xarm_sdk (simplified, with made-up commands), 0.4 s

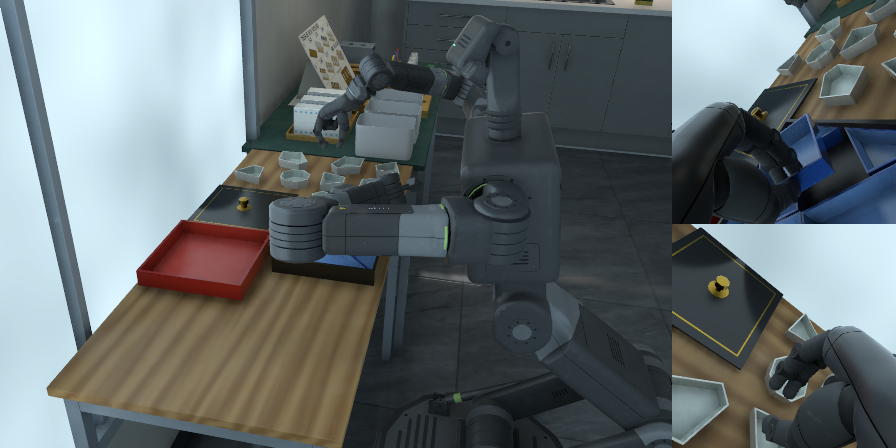R 466 -369 164, 0 1 -100, 100 0 0, 22, tips 15 29 125, 24 65 125, 6 65 125, -10 41 66, -21 39 60. L 382 -106 82, 26 -24 -94, -69 64 -35, 0, tips 15 -40 123, 24 -53 125, 6 -53 125, -10 -43 56, -22 -42 51. Base. Camera 146 1173 797, 17 -86 -49, -98 -21 2
right.set_servo_cartesian([466.2, -368.6, 164.3, -179.8, -0.3, 90.0])
right.set_gripper_position(192)
right.move_thumb(14.8, 28.5, 124.7)
right.move_index(24.0, 65.0, 124.9)
right.move_middle(6.4, 65.4, 125.3)
right.move_ring(-9.8, 40.7, 66.4)
right.move_little(-21.5, 38.9, 59.9)
left.set_servo_cartesian([382.3, -106.2, 81.9, -159.5, 0.2, -132.8])
left.set_gripper_position(0)
left.move_thumb(15.0, -39.5, 123.3)
left.move_index(24.2, -52.5, 124.9)
left.move_middle(6.1, -52.8, 125.0)
left.move_ring(-9.9, -43.3, 55.7)
left.move_little(-21.7, -41.6, 51.1)
base.move(0.0, 0.0, 0.0)

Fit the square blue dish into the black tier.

right.set_servo_cartesian([466.3, -368.1, 164.9, -179.9, -0.3, 90.0])
right.set_gripper_position(193)
right.move_middle(6.4, 65.5, 125.3)
right.move_ring(-9.9, 40.8, 66.4)
right.move_little(-21.7, 38.9, 59.5)
left.set_servo_cartesian([373.5, -121.2, 78.3, -158.7, 0.0, -134.9])
left.set_gripper_position(2)
left.move_thumb(17.0, -53.9, 117.7)
left.move_index(21.5, -45.7, 121.8)
left.move_middle(5.2, -45.4, 120.6)
left.move_ring(-10.0, -43.6, 55.5)
left.move_little(-21.2, -41.2, 51.4)
